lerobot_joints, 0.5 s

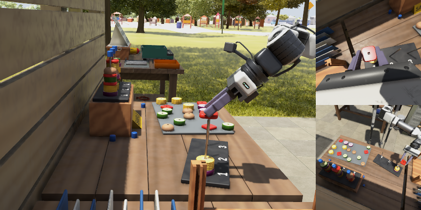R joints 22 106 -96 75 -118 84 86, 959 88 186, 61 -36 -71, -51 -86 0, 41. Torso joints 570. Base. Camera 1359 780 403, -34 -90 -26, -94 34 3
{"j1.pos": 21.6, "j2.pos": 105.7, "j3.pos": -96.2, "j4.pos": 74.9, "j5.pos": -118.1, "j6.pos": 83.9, "j7.pos": 85.9, "grip.pos": 37, "t1.pos": 570.4, "forward.pos": 0.0, "left.pos": 0.0, "turn_left.pos": 0.0}

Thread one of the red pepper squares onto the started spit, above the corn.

{"j1.pos": 21.7, "j2.pos": 104.8, "j3.pos": -96.9, "j4.pos": 75.5, "j5.pos": -118.8, "j6.pos": 83.4, "j7.pos": 86.8, "grip.pos": 34, "t1.pos": 570.3, "forward.pos": -0.1, "left.pos": 0.1, "turn_left.pos": 0.0}
